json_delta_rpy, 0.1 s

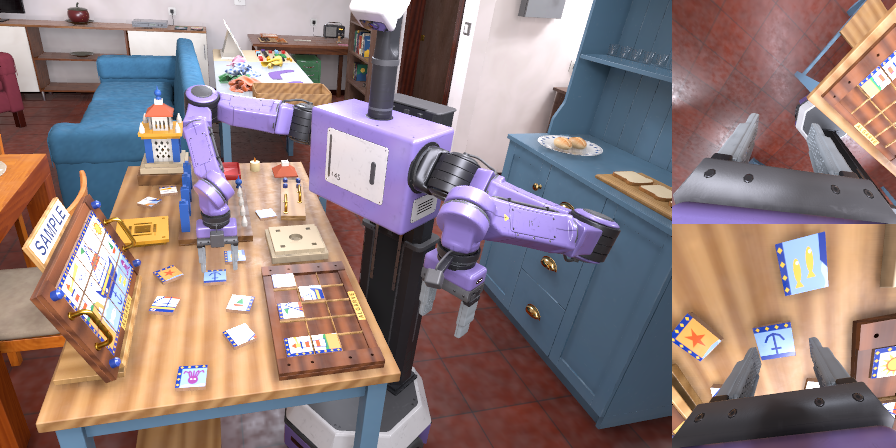R 428 -166 46, 0 1 -100, -84 54 1, 67. L 339 420 192, 0 0 -100, -4 -100 0, 67. Base. Camera 979 725 733, -65 -59 -48, -70 71 6

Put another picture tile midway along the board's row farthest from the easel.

{"right": {"position": {"x": 0.5, "y": -0.9, "z": -0.2}}}
